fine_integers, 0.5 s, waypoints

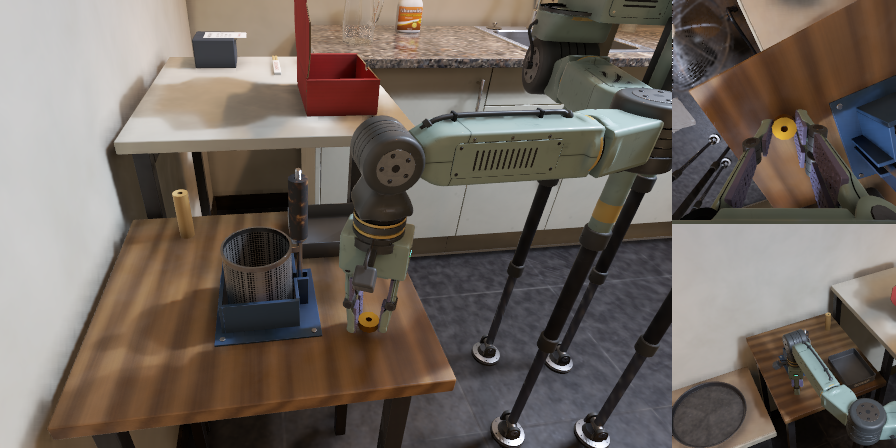R 590 483 36, 0 0 -100, 98 -22 0, 28. Base. Camera 627 925 479, 3 -83 -55, -100 -6 3
58956,48327,3558,-24533,-19604,40,2801,0,0,0

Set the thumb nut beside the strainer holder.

58979,48324,1922,-24525,-19613,35,2239,-25,0,1
